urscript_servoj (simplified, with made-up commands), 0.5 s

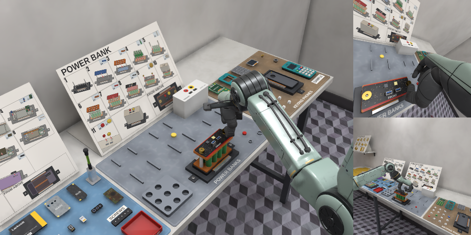R joints 12 -4 111 -14 -73 22, 535 -126 924, 1 0 -100, 83 -56 1, 11, tips 22 35 128, 23 77 130, 8 53 89, -13 48 80. Torso joints 780. Base. Camera -53 497 1665, 62 -46 -64, -62 -79 -3
servoj([0.2091, -0.0636, 1.9409, -0.2413, -1.2698, 0.3922])
rq_move(231)
set_thumb([0.022, 0.035, 0.128])
set_index([0.023, 0.077, 0.130])
set_middle([0.008, 0.053, 0.089])
set_ring([-0.013, 0.048, 0.080])
set_torso([0.780])
set_base([0.000, 0.000, 0.0000])

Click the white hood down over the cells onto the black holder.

servoj([0.2110, -0.0444, 2.0003, -0.2317, -1.3543, 0.3699])
rq_move(230)
set_thumb([0.021, 0.034, 0.128])
set_index([0.023, 0.078, 0.130])
set_middle([0.008, 0.053, 0.090])
set_base([0.000, 0.000, 0.0005])
